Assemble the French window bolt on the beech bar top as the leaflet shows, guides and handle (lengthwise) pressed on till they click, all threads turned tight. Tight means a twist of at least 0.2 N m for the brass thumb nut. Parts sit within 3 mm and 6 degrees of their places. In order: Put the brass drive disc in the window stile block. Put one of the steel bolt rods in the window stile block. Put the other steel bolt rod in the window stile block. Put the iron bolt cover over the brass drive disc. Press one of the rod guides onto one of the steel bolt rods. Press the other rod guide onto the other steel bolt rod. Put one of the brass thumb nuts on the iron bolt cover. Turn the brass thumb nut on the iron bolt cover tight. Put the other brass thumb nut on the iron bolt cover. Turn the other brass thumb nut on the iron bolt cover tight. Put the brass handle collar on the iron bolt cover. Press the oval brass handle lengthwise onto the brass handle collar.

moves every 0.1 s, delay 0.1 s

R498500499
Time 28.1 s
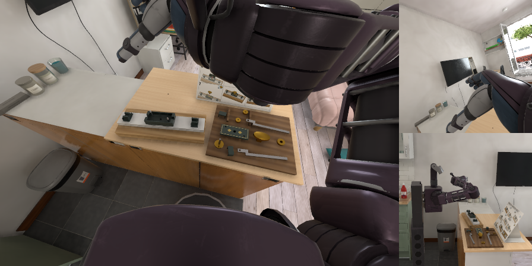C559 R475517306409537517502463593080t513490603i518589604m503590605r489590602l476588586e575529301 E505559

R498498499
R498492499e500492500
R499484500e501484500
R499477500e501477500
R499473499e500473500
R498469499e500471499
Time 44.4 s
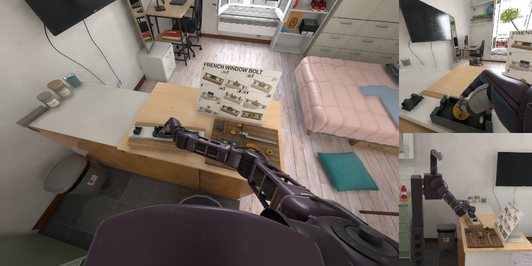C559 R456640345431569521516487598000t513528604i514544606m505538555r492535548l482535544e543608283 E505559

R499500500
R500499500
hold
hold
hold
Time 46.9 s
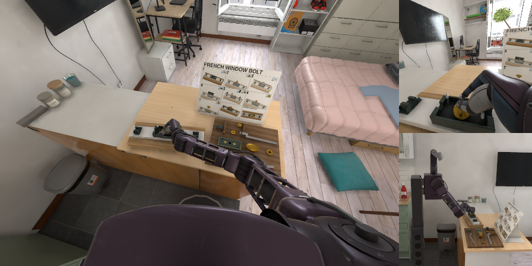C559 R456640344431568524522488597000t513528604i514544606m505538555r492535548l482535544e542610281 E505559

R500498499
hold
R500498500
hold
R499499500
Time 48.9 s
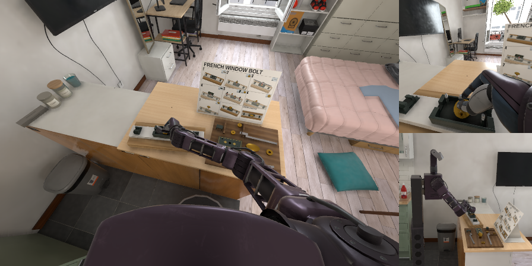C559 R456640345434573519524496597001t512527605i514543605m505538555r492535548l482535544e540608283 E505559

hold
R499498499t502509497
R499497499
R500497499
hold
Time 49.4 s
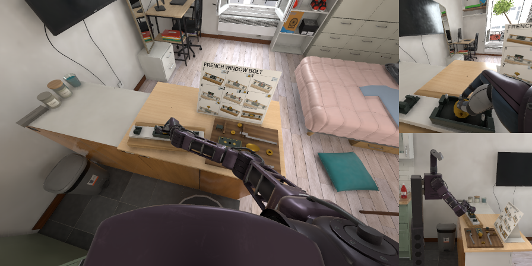C559 R455640345434573519524496597001t512527604i514543605m505538555r492535548l482535544e540608284 E505559

hold
hold
R499499500499500500500
R498499499496499500500
R498499499493498500500
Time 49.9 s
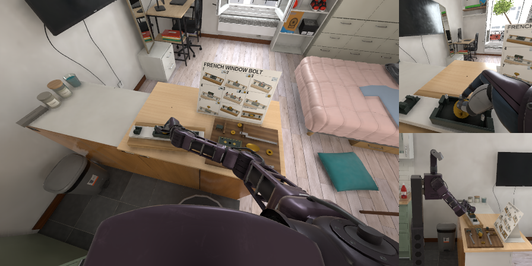C559 R456639345434573519524497597001t512527604i514543605m505538555r492535548l482535544e540607284 E505559

R498502499
R499504500
R499506499499500500500
R500506499
R500506499
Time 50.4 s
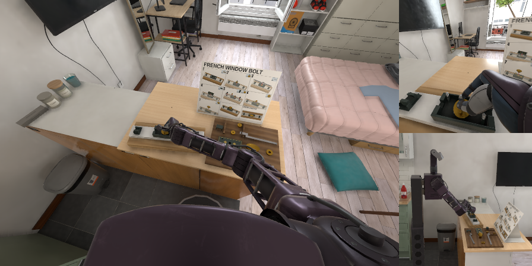C559 R455641345433573513522503597000t512527604i514543605m505538555r492535548l482535544e539606285 E505559

R500499499
hold
hold
hold
hold
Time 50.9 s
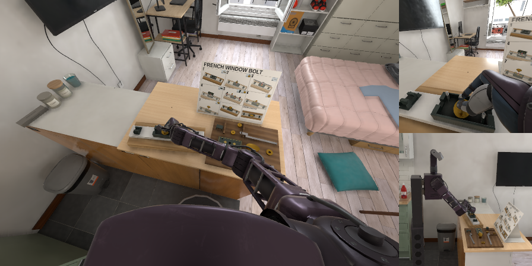C559 R455641345434574513522503597000t513528604i514544606m505538555r492535548l482535544e539607285 E505559

hold
R500497500
R500494500
hold
hold
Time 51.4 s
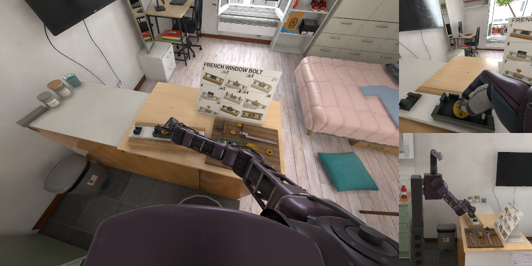C559 R455640345434574513522503597000t512528604i514544606m505538555r492535548l482535544e540606285 E505559

hold
hold
R500499498501501500500
R501499498501502499500
R502502498501501499500
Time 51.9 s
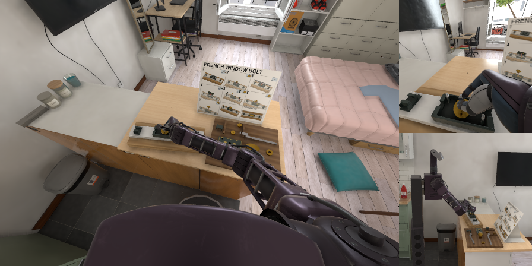C559 R455640344434574514523502597000t512528604i514544606m505538555r492535548l482535544e540607285 E505559

R501504499
R500506499t502508498
R499506499
R499506499
R499500499
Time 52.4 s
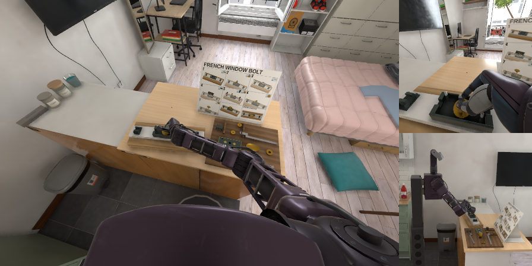C559 R456641344434574515523501597001t513527604i514543606m505538555r492535548l482535544e539607284 E505559

hold
R500499500
hold
hold
hold
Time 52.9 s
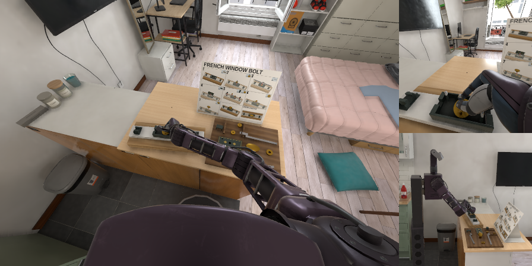C559 R456641344434574515524502597001t513527604i514543606m505538555r492535548l482535544e539607284 E505559

hold
R499497499
R499494499
R500494500
R500497500
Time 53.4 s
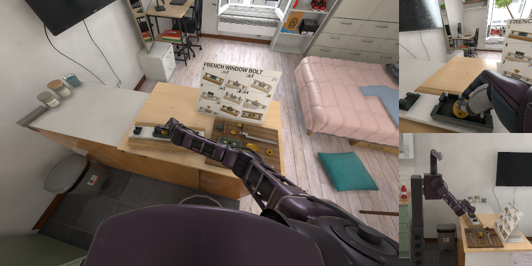C559 R456640344434574515524502597001t513527604i514543606m505538555r492535548l482535544e540607284 E505559

hold
hold
R499499499501502500500
R498499498501505500500
R497500497501506500500
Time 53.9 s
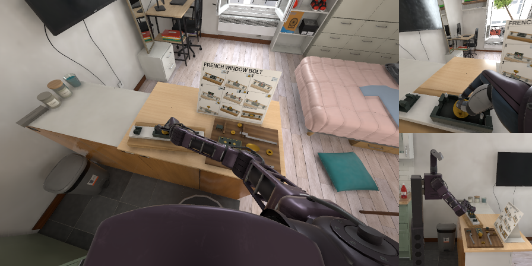C559 R456640344435574517526501597001t513527604i514543606m505538555r492535548l482535544e539608283 E505559

R498503498
R499505499
R500506499
R500506499
R500505499
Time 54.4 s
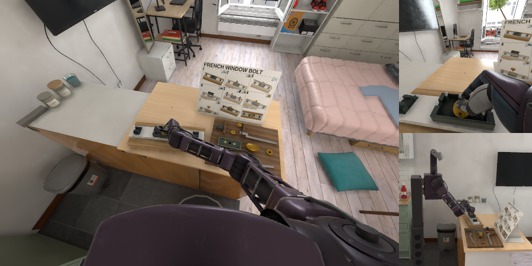C559 R455641344435574520529500596001t514527604i514543606m505538555r492535548l482535544e537609282 E505559

R499499499
hold
Rt499509497
hold
hold
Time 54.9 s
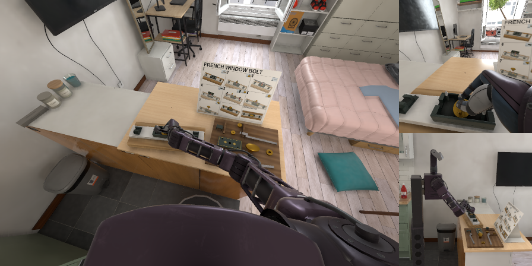C559 R455641344435574519529501596000t513528604i514543606m505538555r492535548l482535544e537609282 E505559

hold
R500497500
R500494500
R500494500
hold
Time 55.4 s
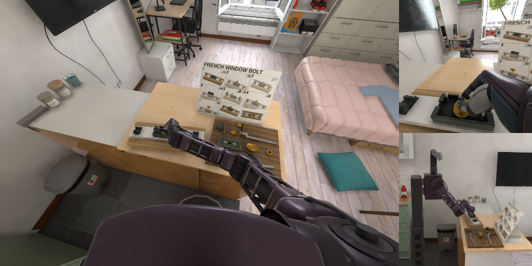C559 R455640344435574519529500596000t512528604i514544606m505538555r492535548l482535544e537609282 E505559

hold
hold
R500500500500502500500
R502500501500504500500
R502501501500505500500
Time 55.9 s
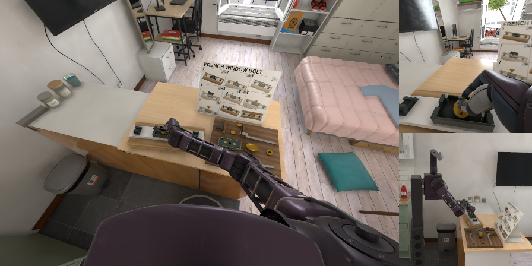C559 R456640344436574521532501595000t512528604i514544606m505538555r492535548l482535544e537609282 E505559

R501502500
R500504499
R500506499
R500507499
R500505500
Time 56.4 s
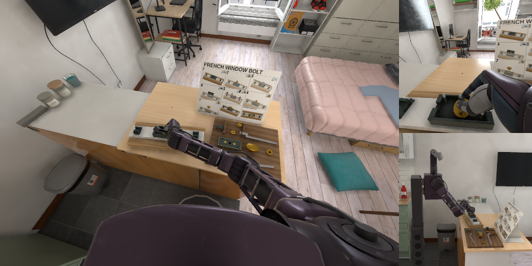C559 R456642345436574523534500594000t513528604i514544606m505538555r492535548l482535544e536610281 E505559

R500499500
hold
hold
hold
hold
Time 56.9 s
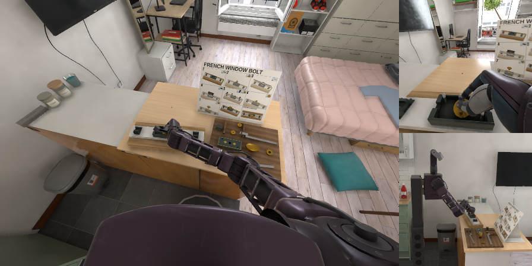C559 R456641345436574523534501594000t513528604i514544606m505538555r492535548l482535544e536610281 E505559

hold
R500497499
R500494499
Rt502508498
R499497500
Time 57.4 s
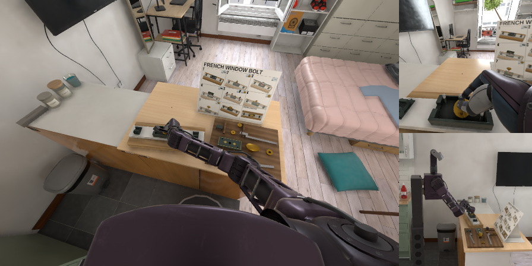C559 R456640344436574523534501594000t512528604i514544606m505538555r492535548l482535544e536610281 E505559

hold
hold
hold
R499499499500498500500
R498499500501494501500
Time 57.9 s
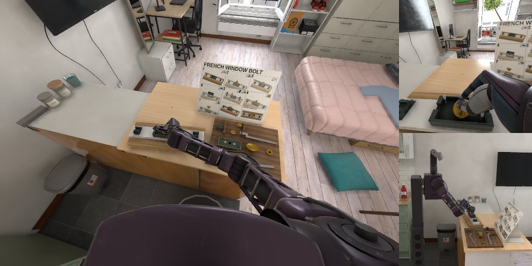C559 R456640345436574522534501594001t513527604i514544606m505538555r492535548l482535544e536609281 E505559

R498500500501493501500
R498503500
R499505500500498500500
R499506499
R500506499
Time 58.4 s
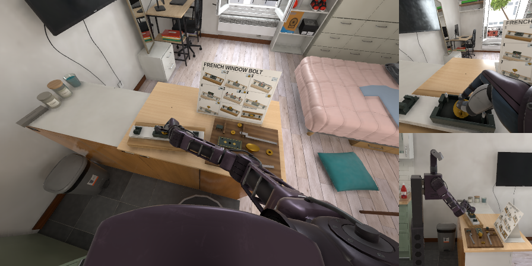C559 R455641345434573518527500596001t513527604i514544606m505538555r492535548l482535544e538609282 E505559

R500505499
R500499500
hold
hold
hold
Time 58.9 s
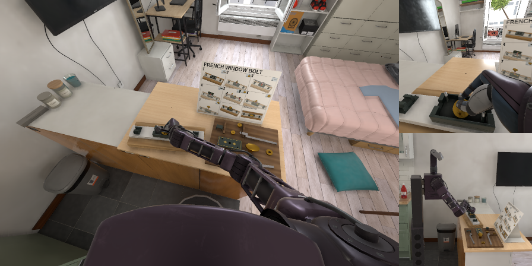C559 R455641345434573518527500596001t514527604i514544606m505538555r492535548l482535544e538609281 E505559

hold
hold
R499496499
R499493499
hold
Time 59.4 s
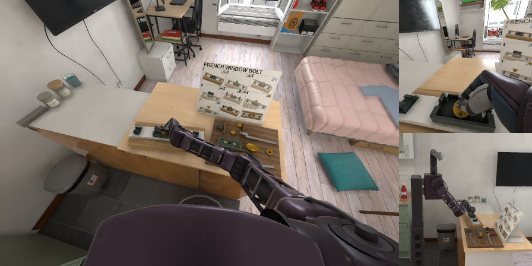C559 R455640344434573518527500596001t513527604i514544606m505538555r492535548l482535544e538609282 E505559

hold
hold
hold
R500500500
R501501500
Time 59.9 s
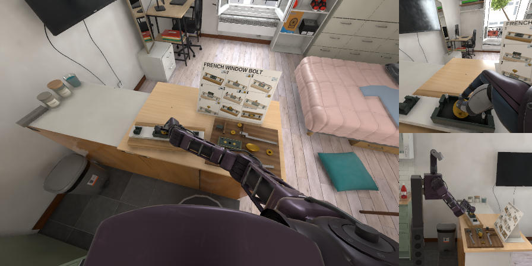C559 R455640345434573518527500596001t513527604i514544606m505538555r492535548l482535544e538609282 E505559

R501503499
R500505499
R500505499
R500506499t500508498
R500506499
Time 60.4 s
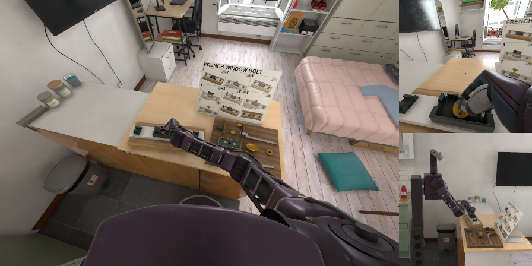C559 R456642345434573518527500596001t513527604i514544606m505538555r492535548l482535544e538610281 E505559

R499505499
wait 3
Rt500504499i500497499
R500500500t500499500i500501500
Rt500498500i500502501
Rt500496500i499504501
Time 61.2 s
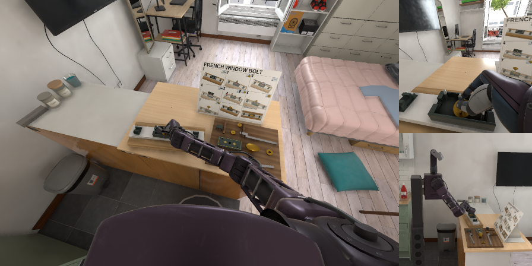C559 R456643345434573518527500596002t513526605i514544606m505538555r492535548l482535544e537610281 E505559

Rt500490500i498515500m500500502r500500502l500500501
Rt500491500i499514499m500499504r500498503l500498502
Rt500498500i500509499m500500503r500499505l500499502
Rt500503500m500500502l501498503
Rt500503500m500500502r500501503
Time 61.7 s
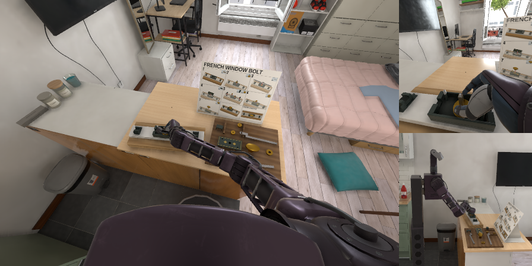C559 R456643345434573518527500596017t513518605i513558606m505537558r492534552l482533546e537610281 E505559

Rm500500502r500500502l501499502
R500496499m500500502
R502489499m500500502r500500501l500500501
R505483500500500499500l500500501
R509479500
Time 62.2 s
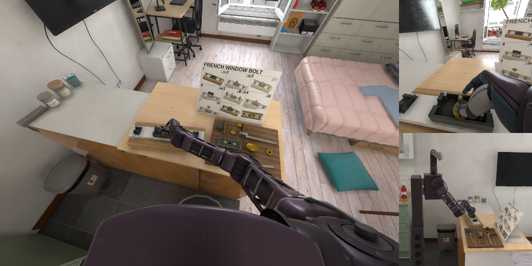C559 R457640345435573518527500596015t513520605i513558606m505537561r492534555l482532549e539609281 E505559

R509482500500500499500m500500501e511494508
R505490500500500499500l500501501
hold
hold
hold
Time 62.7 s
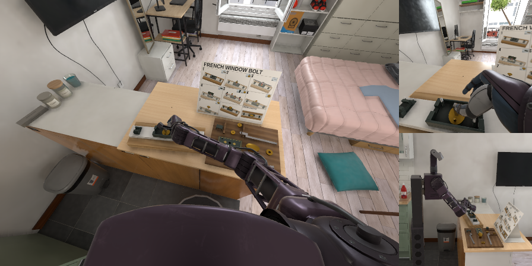C559 R459635345436574518527500596015t513520605i513558606m505537562r492534555l482533550e542608283 E505559

hold
Rt500499500i500501500
Rt500493501i499509501
Rt500482502i499520501
Rt500474499i500526498
Rt500477497i501521497
hold
